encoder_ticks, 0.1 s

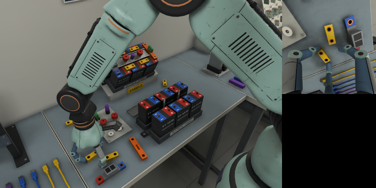R joints -36 38 102 -3 38 -83, 383 299 19, -6 0 -100, -51 86 3, 57, tips 0 -36 146, 32 18 146, -31 18 146. Torso joints 289. Base. Camera -11 444 584, 59 -52 -62, -67 -74 -1
1644,2477,3203,2011,2479,1107,57,0,-36,146,32,18,146,-31,18,146,289,0,0,2048

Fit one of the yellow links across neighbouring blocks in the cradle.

1644,2481,3204,2010,2473,1107,49,0,-32,146,28,16,146,-27,16,146,289,0,0,2048
